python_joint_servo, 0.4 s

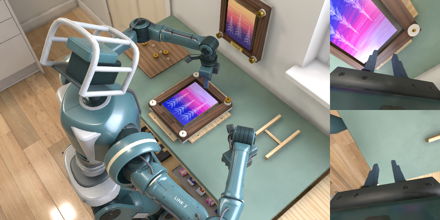R joints 85 77 -79 122 -87 96 -46, 365 -328 122, 0 1 -100, 100 2 0, 33. L joints 84 23 -84 82 85 -93 7, 515 82 84, -1 -1 -100, 78 63 -1, 37. Torso joints 347. Base. Camera -62 -739 1261, 24 54 -81, 87 -49 -7
right.servo_j([1.488, 1.342, -1.381, 2.125, -1.523, 1.667, -0.806])
right.gripper.move(0.033)
left.servo_j([1.472, 0.395, -1.458, 1.423, 1.483, -1.624, 0.131])
left.gripper.move(0.037)
torso.move(0.347)
base.move(0.000, 0.000, 0.000)

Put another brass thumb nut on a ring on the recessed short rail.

right.servo_j([1.487, 1.342, -1.381, 2.126, -1.525, 1.666, -0.805])
left.servo_j([1.428, 0.735, -1.408, 1.672, 1.491, -1.646, 0.341])
